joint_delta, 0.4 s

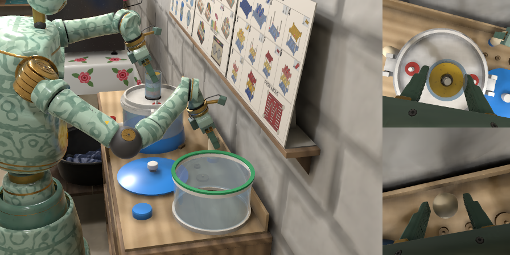R joints 67 33 -49 92 79 -108 -105, 640 -221 87, 42 1 -91, 0 -100 -1, 56. L joints 109 9 -77 108 124 -132 -37, 469 -19 256, 42 -1 -91, -1 -100 0, 57. Torso joints 242. Base. Camera 222 -1633 848, 21 87 -44, 97 -23 2

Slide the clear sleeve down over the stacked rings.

R493500498498489512495500 L495500498502495502500490 B500500500
